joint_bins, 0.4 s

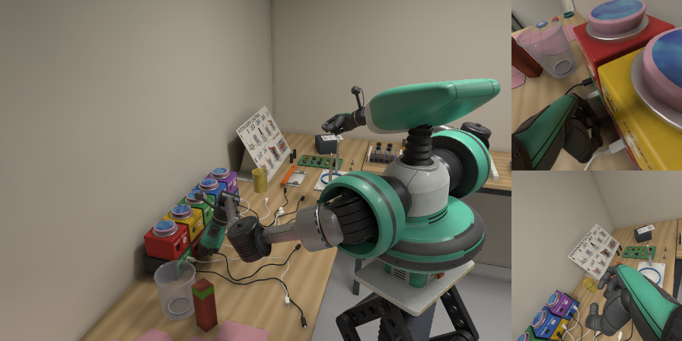R joints 61 78 -48 120 59 -49 115, 549 -244 362, 51 72 -47, 76 -63 -16, 16, tips 17 25 107, 17 69 108, 7 44 74, -10 40 66, -21 39 60. L joints 61 30 -68 62 38 -94 158, 594 297 26, 42 -3 -91, 47 -85 25, 0, tips 16 -40 105, 18 -55 110, 7 -45 63, -10 -43 56, -22 -42 51. Torso joints 345. Base. Camera -451 842 895, 72 -54 -43, -62 -79 -4

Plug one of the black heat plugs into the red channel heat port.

128 130 128 129 128 129 129 43 128 128 128 128 128 128 128 128 128 128 128 128 128 128 128 123 135 129 145 128 122 135 0 128 128 128 128 128 128 128 128 128 128 128 128 128 128 128 128 128 128 128
